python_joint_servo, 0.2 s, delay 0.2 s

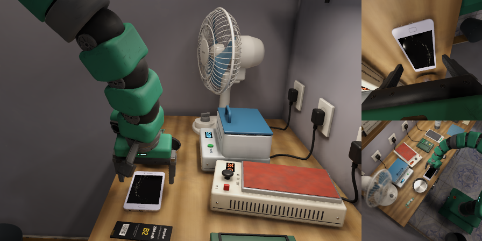R joints -23 18 30 19 -13 16 -109, 591 41 38, -1 40 -91, -100 0 1, 101. Torso joints 385. Camera 673 -589 405, -1 94 -34, 100 2 3
arm.servo_j([-0.409, 0.317, 0.528, 0.324, -0.226, 0.283, -1.895])
arm.gripper.move(0.101)
torso.move(0.385)

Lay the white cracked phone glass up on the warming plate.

arm.servo_j([-0.365, 0.335, 0.492, 0.334, -0.131, 0.260, -1.959])
